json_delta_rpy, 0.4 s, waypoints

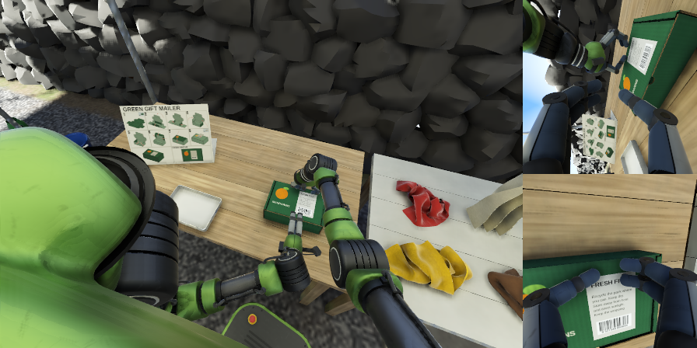R 648 145 887, 27 -17 -95, 26 -93 24, 25, tips 0 -21 130, 12 21 131, -12 20 131. L 440 119 991, 91 34 -23, -22 -9 -97, 24, tips 0 21 145, 12 -20 146, -12 -20 147. Base. Head 32 52. Camera 91 40 1681, 52 33 -79, 53 -85 0

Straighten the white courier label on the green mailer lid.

{"right": {"position": {"x": 13.0, "y": -21.1, "z": -10.1}, "rotation": {"roll": -0.6, "pitch": -0.1, "yaw": -1.2}, "grip": 0.28, "thumb": {"thumb_x": 0.0, "thumb_y": -9.8, "thumb_z": 5.9}, "index": {"index_x": 0.0, "index_y": -0.1, "index_z": 0.1}, "middle": {"middle_x": 0.0, "middle_y": 0.2, "middle_z": 0.8}}, "left": {"position": {"x": 1.5, "y": 0.6, "z": -0.8}, "rotation": {"roll": 0.0, "pitch": 0.1, "yaw": 0.0}, "thumb": {"thumb_x": 0.0, "thumb_y": -0.1, "thumb_z": 0.0}, "index": {"index_x": 0.0, "index_y": 0.6, "index_z": -0.1}, "middle": {"middle_x": 0.0, "middle_y": 0.6, "middle_z": -0.1}}, "head": {"pan": -0.1, "tilt": 0.0}}
